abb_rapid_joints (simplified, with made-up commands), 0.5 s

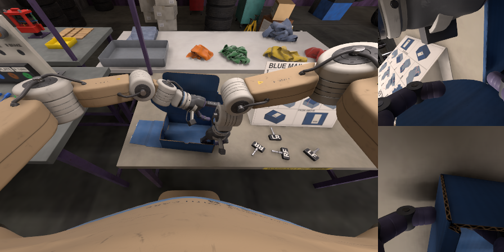R joints 93 10 -112 102 -65 -8 90, 359 -106 23, 9 5 -99, -1 100 5, 5, tips 0 -12 128, 0 10 130. L joints 79 12 -92 83 -28 6 59, 436 -117 152, 8 -84 -53, 19 54 -82, 47, tips 0 61 146, 0 -3 130. Torso joints 493. Base. Head 0 55. Camera 95 0 552, 57 0 -82, 0 -100 0
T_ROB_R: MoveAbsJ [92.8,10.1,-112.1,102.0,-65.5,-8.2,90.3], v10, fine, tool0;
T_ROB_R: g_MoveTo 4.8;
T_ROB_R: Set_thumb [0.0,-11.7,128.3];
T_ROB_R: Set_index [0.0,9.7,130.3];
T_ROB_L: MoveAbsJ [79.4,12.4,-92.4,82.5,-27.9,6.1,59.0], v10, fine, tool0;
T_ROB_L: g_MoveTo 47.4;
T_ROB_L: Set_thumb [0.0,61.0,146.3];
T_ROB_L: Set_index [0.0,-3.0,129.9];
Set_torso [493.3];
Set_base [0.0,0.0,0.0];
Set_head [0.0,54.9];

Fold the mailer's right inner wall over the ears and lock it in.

T_ROB_R: MoveAbsJ [92.7,10.1,-112.2,101.9,-65.2,-8.3,89.9], v10, fine, tool0;
T_ROB_R: g_MoveTo 0.4;
T_ROB_R: Set_thumb [0.0,1.3,120.1];
T_ROB_R: Set_index [0.0,-12.3,115.3];
T_ROB_L: g_MoveTo 17.0;
T_ROB_L: Set_thumb [0.0,44.7,149.9];
T_ROB_L: Set_index [0.0,12.6,119.0];
Set_base [-0.1,0.0,0.0];
